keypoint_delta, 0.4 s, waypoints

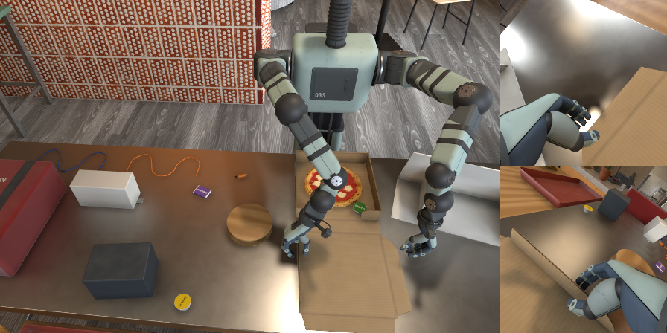R 110 984 606, 18 94 -27, -98 20 2, 24, tips 13 21 104, 20 58 105, 6 58 105, -8 34 56. L 430 958 591, -63 77 -3, -77 -63 13, 20, tips 13 -23 104, 18 -56 105, 3 -56 105, -11 -56 102. Base. Camera 1016, -3 71 71, 100 4 0

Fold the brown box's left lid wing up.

R497502500505498500496500501t500500500i500500500m500500500r500501500 L498500500497497501504503500t500501500i500499500m500500500r500500500 B500500500
